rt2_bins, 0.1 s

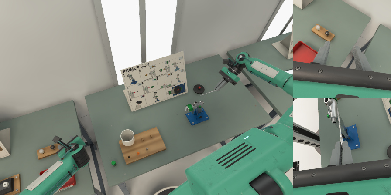R 469 -522 223, -4 73 -68, 94 -20 -27, 4. L 618 330 258, 74 19 -64, 25 -97 0, 53. Base. Camera 114 189 1180, 46 -29 -84, -55 -84 -1

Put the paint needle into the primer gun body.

0 127 127 127 128 128 128 254 128 128 128 128 128 128 132 128 128 128
